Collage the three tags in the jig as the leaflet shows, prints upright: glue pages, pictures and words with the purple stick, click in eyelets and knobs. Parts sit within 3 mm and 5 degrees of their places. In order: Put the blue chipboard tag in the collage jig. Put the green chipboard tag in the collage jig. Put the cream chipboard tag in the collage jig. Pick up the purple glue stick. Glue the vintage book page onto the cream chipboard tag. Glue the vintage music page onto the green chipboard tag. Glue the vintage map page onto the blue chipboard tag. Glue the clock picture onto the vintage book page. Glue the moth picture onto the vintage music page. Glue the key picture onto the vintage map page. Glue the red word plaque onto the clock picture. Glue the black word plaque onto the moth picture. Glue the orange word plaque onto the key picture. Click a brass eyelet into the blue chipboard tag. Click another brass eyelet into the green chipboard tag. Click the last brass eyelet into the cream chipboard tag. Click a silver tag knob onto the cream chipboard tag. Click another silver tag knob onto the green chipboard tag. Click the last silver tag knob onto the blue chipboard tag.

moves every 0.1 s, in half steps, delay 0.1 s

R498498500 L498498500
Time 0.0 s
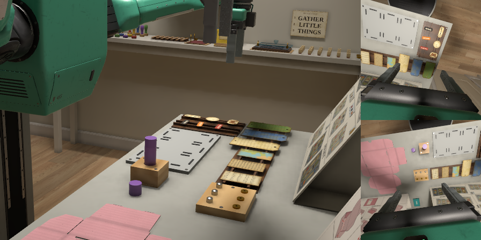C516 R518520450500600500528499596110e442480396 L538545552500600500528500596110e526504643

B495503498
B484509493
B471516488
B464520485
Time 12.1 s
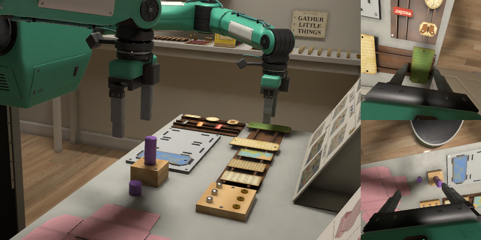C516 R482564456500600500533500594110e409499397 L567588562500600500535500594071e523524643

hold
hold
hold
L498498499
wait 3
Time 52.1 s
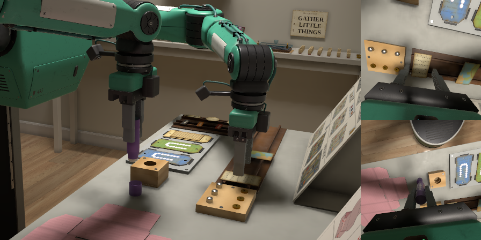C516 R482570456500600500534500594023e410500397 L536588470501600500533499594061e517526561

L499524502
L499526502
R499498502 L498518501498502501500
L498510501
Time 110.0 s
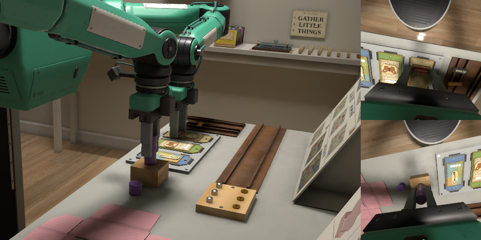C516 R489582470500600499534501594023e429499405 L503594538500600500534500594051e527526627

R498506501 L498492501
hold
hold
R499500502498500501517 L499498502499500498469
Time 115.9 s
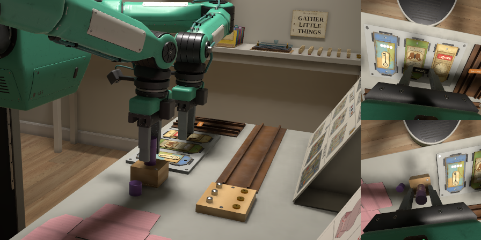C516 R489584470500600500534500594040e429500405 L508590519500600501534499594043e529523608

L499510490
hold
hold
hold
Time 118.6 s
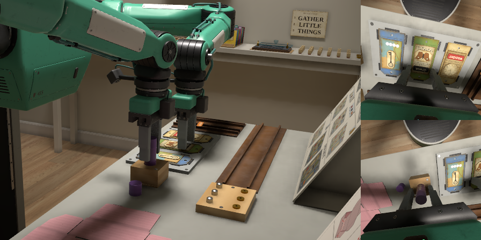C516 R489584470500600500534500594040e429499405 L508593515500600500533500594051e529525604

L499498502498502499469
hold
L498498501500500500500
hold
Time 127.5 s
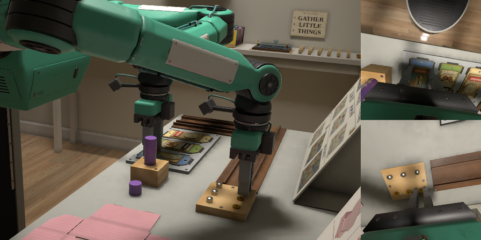C516 R536593452500600500534500594013e453510417 L489594500500600500535500594043e526527584

hold
L499500502500500500510
L499498502500500500508
hold
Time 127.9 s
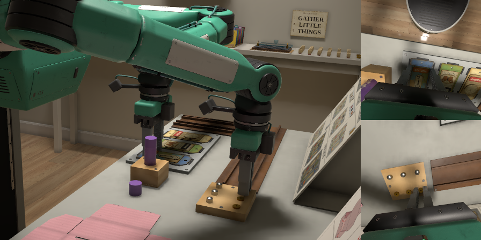C516 R536593452500600500534500594013e453510417 L489594500500600500535500594053e526527584

hold
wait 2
L499494502
L499492502
L498492501
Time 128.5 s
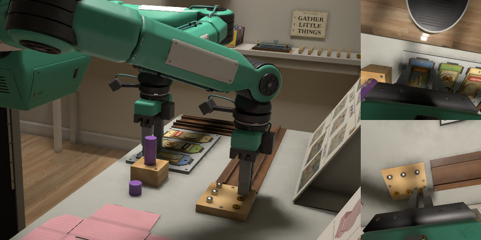C516 R536593452500600500534500594013e453510417 L489593500500600500535500594051e526527584

L500496500
hold
hold
L499498502500498500469
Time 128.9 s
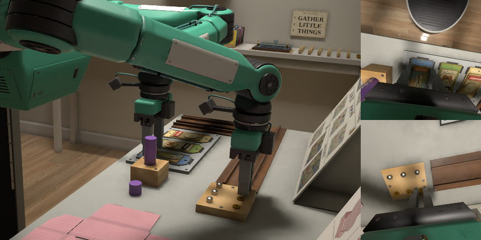C516 R536593452500600500534500594013e453510417 L489593500500600500535500594051e526526584

hold
hold
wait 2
L499500502
L499502502
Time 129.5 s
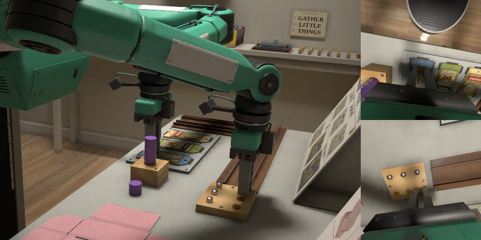C516 R536593452500600500534500594013e453510417 L489593500500600500534500594020e526526584

L499506502
L499508502
hold
L499504502
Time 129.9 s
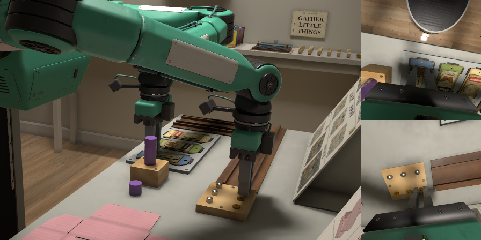C516 R536593452500600500534500594013e453510417 L489594500500600500534500594020e526527584

Le499498498
hold
hold
L499486502
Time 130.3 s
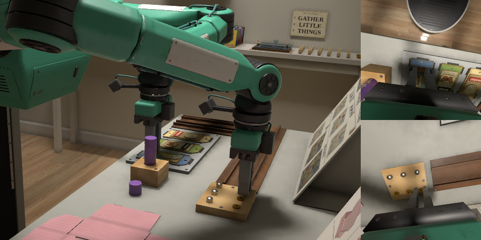C516 R536593452500600500534500594013e453510417 L489594500500600500534500594020e526526584

L500466506500500500540
L506450521499500498540
L514446540499500498540
R499494502 L524452566500500500540
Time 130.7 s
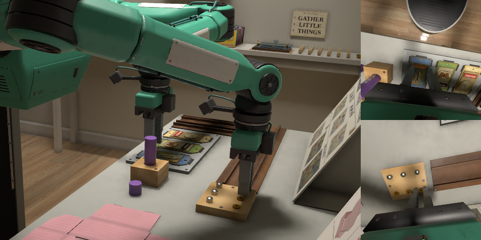C516 R536593452500600500534500594013e453510417 L490586503501600500534500594056e527521589

R499490502 L532462586501500502540
R496478507 L537468595501500502540e508484604
R490468516 L537470595500500500529e501478606
R477472534 L535468594
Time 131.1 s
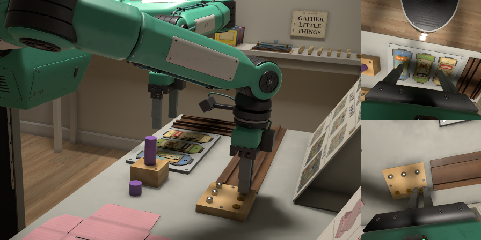C516 R536591452500600500534500594013e452509417 L496579518500600500534500594100e529518605

R462484553 L535468596502500499500
R454492568 L537468595
R450496578e505482509 L537470593
R449498580 L537470593
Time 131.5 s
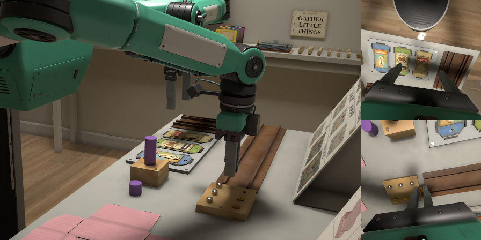C516 R529587463500600500534500594013e450505417 L504572539500600500534500594104e526515629

R447498579 L537470593
R447500579 L537470593
R450500576 L536468591e455496593
R457500565 L536468591e450494590
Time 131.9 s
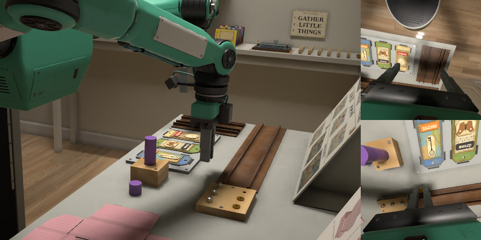C516 R516587482500600500534500594013e453501420 L513565562500600500534500594110e516514658

R464500553 L534470590
R474504537 L530474579
R482504524 L526478565
R489502512 L519482549
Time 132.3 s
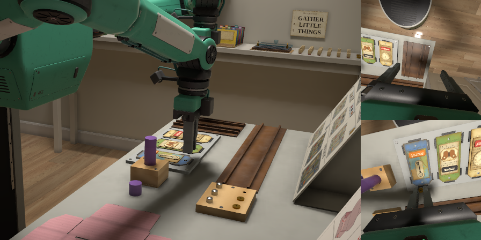C516 R509588493500600500534500594013e455500423 L521559581500600499534501594110e505516673

L512488532
L505492515
hold
hold
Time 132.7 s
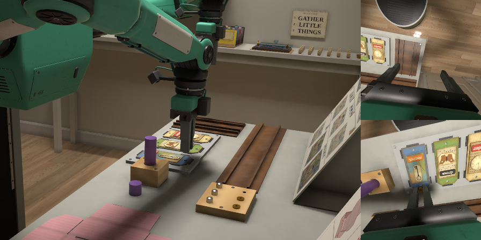C516 R509588494500600500534500594013e456500423 L523557587500600500534500594110e502516677

hold
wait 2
R498500499 L494498495
hold
hold
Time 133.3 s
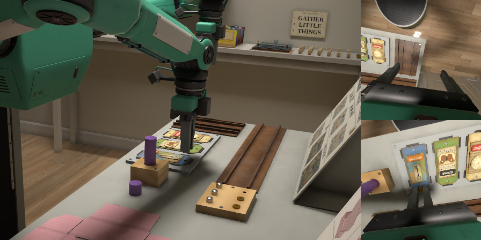C516 R509588494500600500534500594013e456500423 L523557587500600500534500594110e502516676

R498498499
hold
R498500499
R496510499
R496518499e508506506
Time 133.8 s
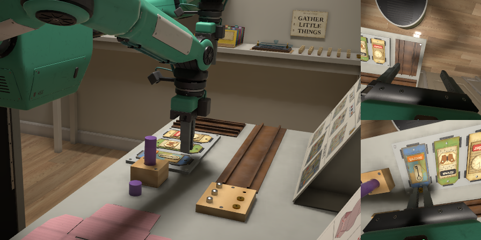C516 R509589494500600500534500594013e455500423 L523557587500600500534500594110e502516676

R496520501
R498516501
R498512499
R498506499
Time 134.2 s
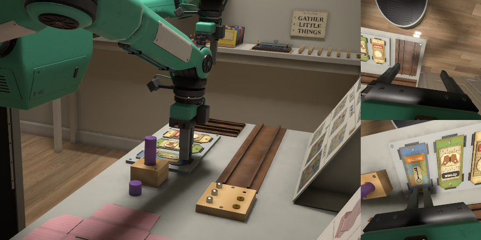C516 R508593494500600500534500594013e457502424 L523557587500600500534500594110e502516676

R498504499 L498498499
R498504499
R498506499
R498510499
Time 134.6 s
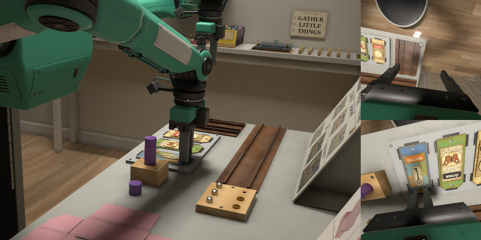C516 R508594494500600500534500594013e457503424 L523557587500600500534500594110e502516676

R498516499
R498522499
hold
hold
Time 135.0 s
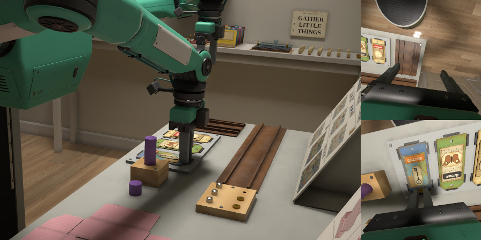C516 R508594494501600500534500594013e457503424 L522557587500600500534500594110e502516676

R498512499
R498504499
R498502499
hold
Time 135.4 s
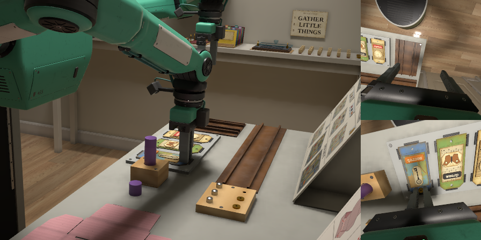C516 R508594494500600500534500594013e457503424 L523557587500600500534500594110e502516676

hold
hold
R498498499
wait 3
R498498501500500500511
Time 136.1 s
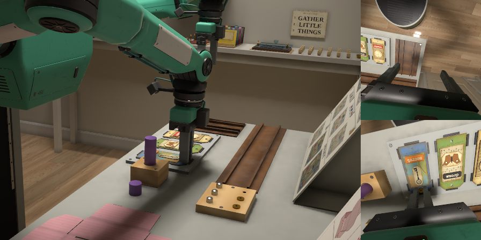C516 R508594494500600500534500594013e457503424 L523557587500600500534500594110e502516676

hold
hold
R498500499
R498498499
R498486499
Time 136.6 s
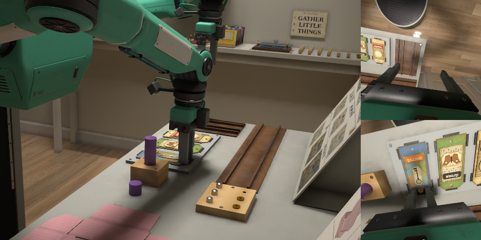C516 R508594494500600500534500594024e457503424 L523557587500600500534500594110e502516676

R501472496
R509466474
R522470449
R534482425
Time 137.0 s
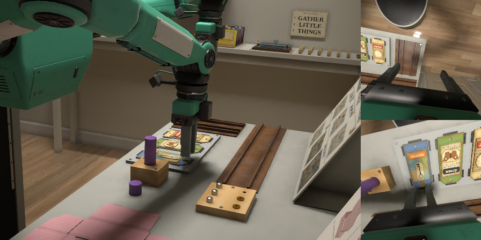C516 R511588488500600500534500594024e454501421 L523557587500600500534500594110e502516676

R542494410
R544498403e482512481
R546498404
R544496405
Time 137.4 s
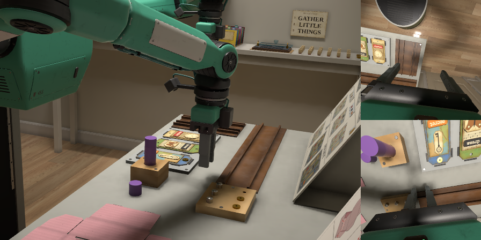C516 R521587468500600500534500594024e448504416 L523557587500600500534500594110e502516676

R544498405
R540500413
R536502424
R525504444
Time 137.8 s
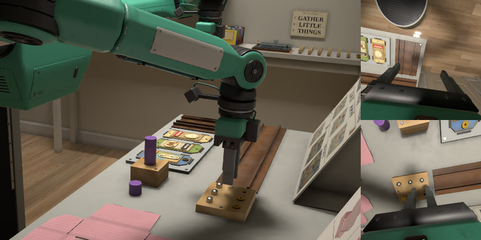C516 R530588451500600501534500594024e447507413 L523557586500600500534500594110e502516676

R516506464
R507504481
hold
R500498500
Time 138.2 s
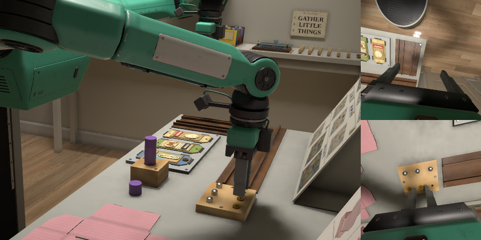C516 R533589444500600500534500594024e447509413 L523557587500600500534500594110e502516676

hold
hold
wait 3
R498506499
R496514499e506500505
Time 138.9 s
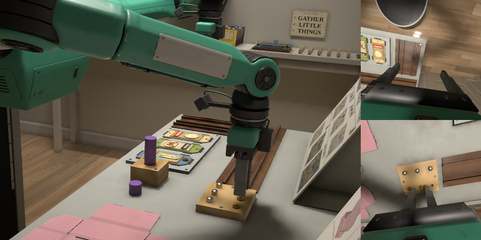C516 R533589444500600500534500594024e447509413 L523557587500600500534500594110e502516676

R496518499e510506505
R498514501
R498508501
hold
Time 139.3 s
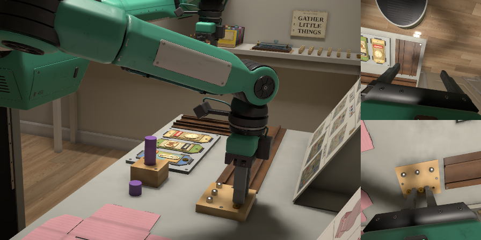C516 R533593444500600500534500594024e448510413 L523557587500600500534500594110e502516676

R496498501500500500476
hold
hold
hold
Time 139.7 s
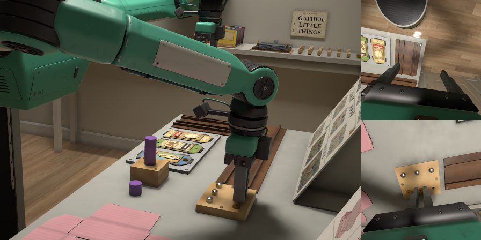C516 R533593444500600500534500594013e448510413 L523557587500600500534500594110e502516676

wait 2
R498496499
R498490501
R495478510
R492470523
R486474550
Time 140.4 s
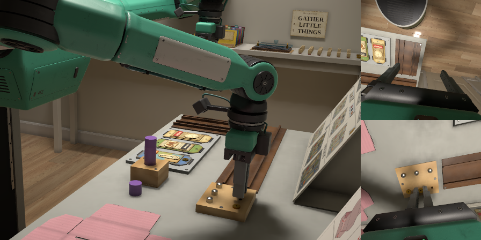C516 R532590445500600500534500594013e448509413 L523557586500600500534500594110e502516676

R480488577
R474496594e522482523
R472498600e527484527
R472498602500500500500
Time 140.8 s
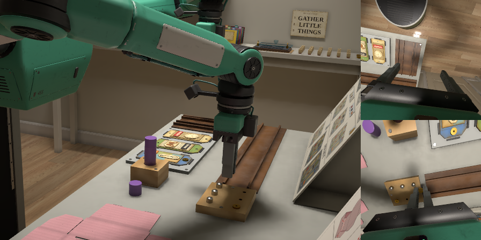C516 R527587465500600500534500594013e451504418 L523557587500600500534500594110e502516676

R473500604
R474498602
R472498602e538488543
R472498602
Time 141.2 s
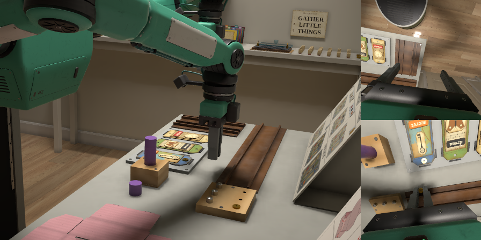C516 R522588485500600499534500594013e457503423 L523557587500600500534500594110e502516676

R474498600
R475500589
R478502573
R485504555
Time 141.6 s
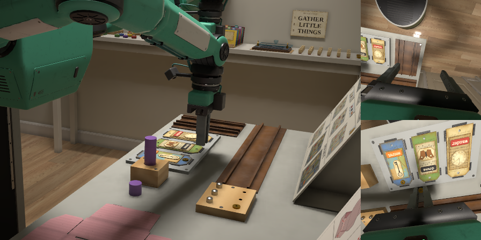C516 R517588508500600500534500594013e466501436 L523557587500600500534500594110e502516676

R490504536
R493502517
hold
L498498499
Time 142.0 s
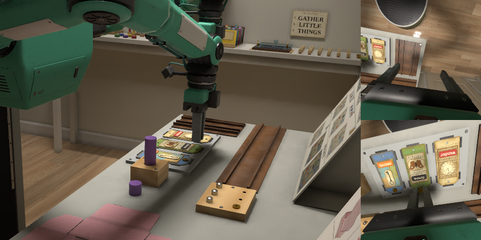C516 R515589513500600500534500594013e468501439 L523557587500600500534500594110e502516676

hold
hold
hold
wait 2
R498508501e504500507
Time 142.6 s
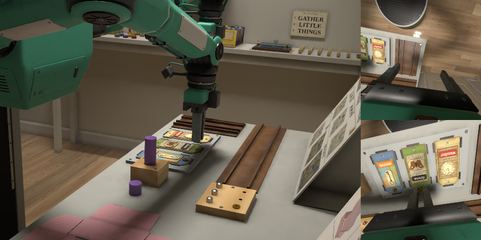C516 R515589513500600500534500594013e468501439 L523557587500600500534500594110e502516676

R498518501
R496518501
R496514499
R498510499499500498500
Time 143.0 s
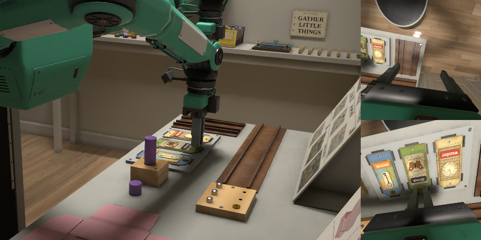C516 R515592513500600500534500594013e469502439 L523557587500600500534500594110e502516676

R498506499
R498504499
R498504499
R498506499
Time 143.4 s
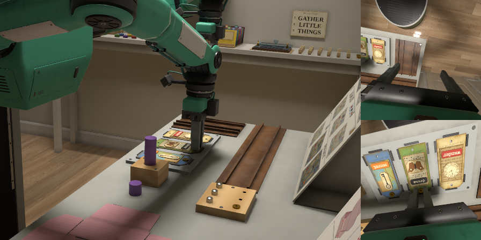C516 R515594513500600500534500594013e469503440 L523557587500600500534500594110e502516676

R498510499
R498516499
R498522499
R498522499
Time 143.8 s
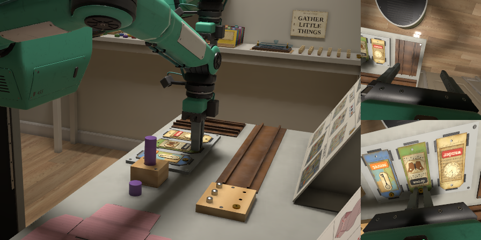C516 R515594513501600500534500594013e470503440 L523557587500600500534500594110e502516676

R498520499
R498512499
R498504499
R498502499
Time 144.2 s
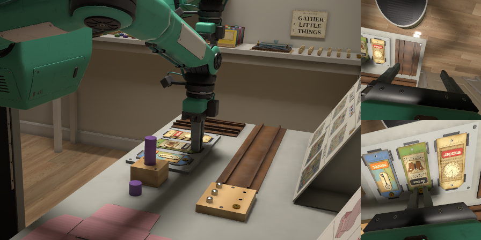C516 R515594513501600500534500594013e470503440 L523558587500600500534500594110e502516676

hold
hold
hold
R498498499
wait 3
R498498499500500500511
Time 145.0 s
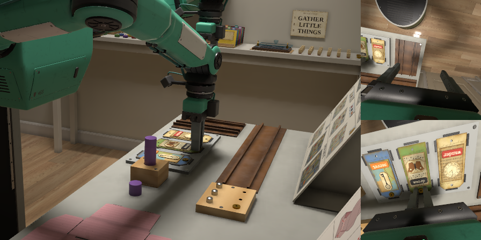C516 R515594513500600500534500594013e469503439 L523557587500600500534500594110e502516676

hold
hold
hold
hold
R498486499
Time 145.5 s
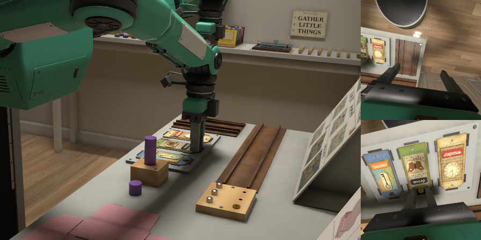C516 R515594513500600500534500594024e469503439 L523557587500600500534500594110e502516676

R499472496
R503466474
R508470443
R513482419
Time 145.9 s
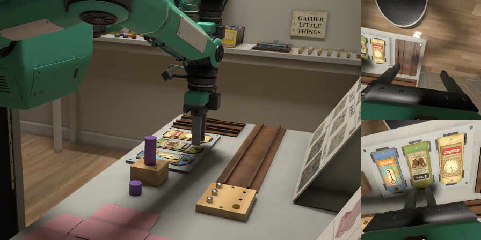C516 R516589509500600500534500594024e467501437 L523557587500600500534500594110e502516676

R516492401
R516498395e460506451
R517498397
R517498397
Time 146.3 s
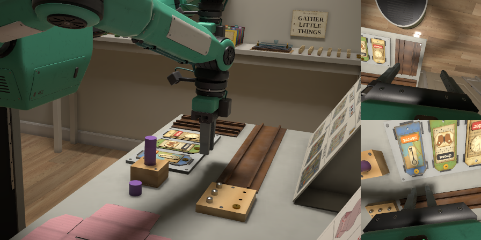C516 R520587488500600500534500594024e459502426 L523557587500600500534500594110e502516676

R519498396
R518498394
R516498395e470512471
R517500397e474510476
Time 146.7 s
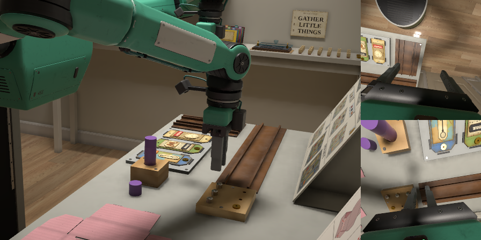C516 R525587462500600500534500594024e448505415 L523557587500600500534500594110e502516676

R519498398e480512481
R516500407
R513502419
R509504439
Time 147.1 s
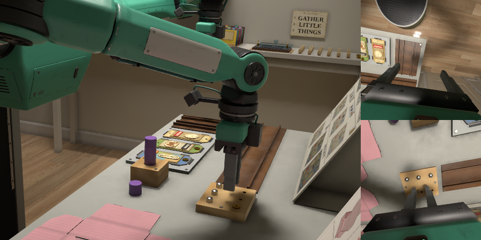C516 R529588442500600500534500594024e444508411 L523557587500600500534500594110e502516676

R506504458
R502504480
hold
hold
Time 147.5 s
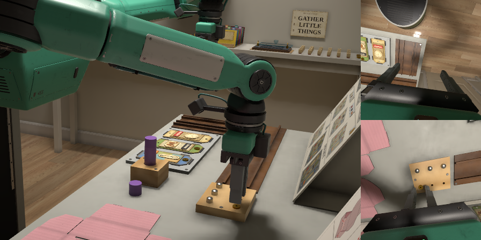C516 R530589436500600500534500594024e443509410 L523557587500600500534500594110e502516676

R498498501
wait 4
R498506499
R498514499
R498518499
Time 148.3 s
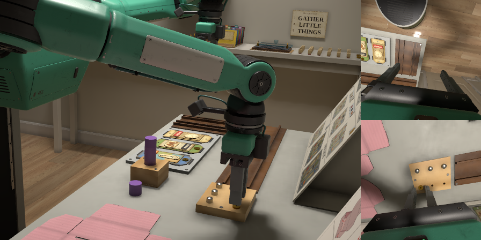C516 R530591436500600499534500594024e443510410 L523557587500600500534500594110e502516676

R498514501
R498506501
hold
R498498499500500500476
